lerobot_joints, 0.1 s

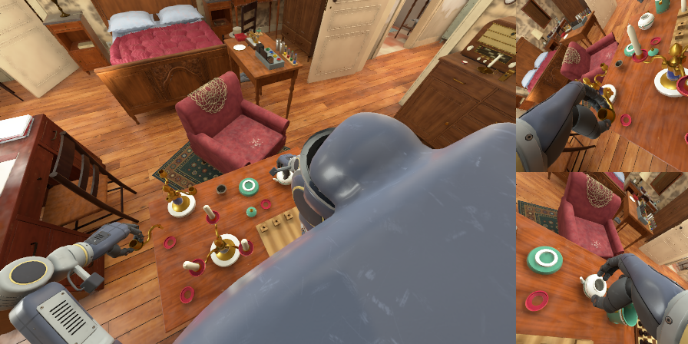R joints 15 -16 34 109 20 -61 -18, 301 -430 203, 0 0 -100, 86 -51 0, 38, tips 15 20 124, 24 74 125, 6 73 125, -10 40 66, -21 39 59. L joints 36 16 -32 102 41 -95 -54, 433 156 286, 0 0 -100, -48 87 0, 17, tips 15 -28 124, 25 -60 125, 5 -60 125, -10 -43 56, -22 -42 51. Torso joints 803. Base. Head -45 57. Camera 82 -49 871, 38 -38 -84, -71 -71 0
{"right_j1.pos": 14.7, "right_j2.pos": -16.0, "right_j3.pos": 33.6, "right_j4.pos": 109.5, "right_j5.pos": 19.8, "right_j6.pos": -60.6, "right_j7.pos": -18.3, "right_grip.pos": 40, "right_thumb_x.pos": 14.6, "right_thumb_y.pos": 20.3, "right_thumb_z.pos": 124.1, "right_index_x.pos": 23.8, "right_index_y.pos": 73.7, "right_index_z.pos": 125.1, "right_middle_x.pos": 6.1, "right_middle_y.pos": 73.4, "right_middle_z.pos": 125.0, "right_ring_x.pos": -9.6, "right_ring_y.pos": 39.9, "right_ring_z.pos": 66.1, "right_little_x.pos": -21.2, "right_little_y.pos": 39.4, "right_little_z.pos": 59.5, "left_j1.pos": 36.2, "left_j2.pos": 15.7, "left_j3.pos": -31.6, "left_j4.pos": 101.6, "left_j5.pos": 41.4, "left_j6.pos": -95.0, "left_j7.pos": -54.2, "left_grip.pos": 18, "left_thumb_x.pos": 14.5, "left_thumb_y.pos": -27.7, "left_thumb_z.pos": 123.8, "left_index_x.pos": 24.6, "left_index_y.pos": -60.2, "left_index_z.pos": 125.4, "left_middle_x.pos": 5.3, "left_middle_y.pos": -60.1, "left_middle_z.pos": 124.9, "left_ring_x.pos": -10.1, "left_ring_y.pos": -43.2, "left_ring_z.pos": 55.7, "left_little_x.pos": -22.0, "left_little_y.pos": -41.8, "left_little_z.pos": 50.7, "t1.pos": 803.4, "forward.pos": 0.0, "left.pos": 0.0, "turn_left.pos": 0.0, "pan.pos": -45.0, "tilt.pos": 57.3}

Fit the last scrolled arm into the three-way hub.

{"right_j1.pos": 14.8, "right_j2.pos": -16.1, "right_j3.pos": 33.6, "right_j4.pos": 109.6, "right_j5.pos": 19.9, "right_j6.pos": -60.6, "right_j7.pos": -18.4, "right_grip.pos": 40, "right_thumb_x.pos": 14.6, "right_thumb_y.pos": 19.9, "right_thumb_z.pos": 124.1, "right_index_x.pos": 23.1, "right_index_y.pos": 74.2, "right_index_z.pos": 125.1, "right_middle_x.pos": 6.0, "right_middle_y.pos": 73.9, "right_middle_z.pos": 124.8, "right_ring_x.pos": -9.7, "right_ring_y.pos": 39.9, "right_ring_z.pos": 66.1, "right_little_x.pos": -21.1, "right_little_y.pos": 39.5, "right_little_z.pos": 59.5, "left_j1.pos": 32.4, "left_j2.pos": 23.8, "left_j3.pos": -34.1, "left_j4.pos": 90.8, "left_j5.pos": 44.0, "left_j6.pos": -87.8, "left_j7.pos": -51.7, "left_grip.pos": 3, "left_thumb_x.pos": 18.5, "left_thumb_y.pos": -55.1, "left_thumb_z.pos": 114.4, "left_index_x.pos": 20.8, "left_index_y.pos": -42.5, "left_index_z.pos": 118.3, "left_middle_x.pos": 5.2, "left_middle_y.pos": -49.1, "left_middle_z.pos": 119.9, "left_ring_x.pos": -10.0, "left_ring_y.pos": -42.8, "left_ring_z.pos": 55.7, "left_little_x.pos": -21.5, "left_little_y.pos": -41.6, "left_little_z.pos": 50.9, "t1.pos": 803.0, "forward.pos": -0.1, "left.pos": -0.1, "turn_left.pos": 0.0, "pan.pos": -44.9, "tilt.pos": 57.3}
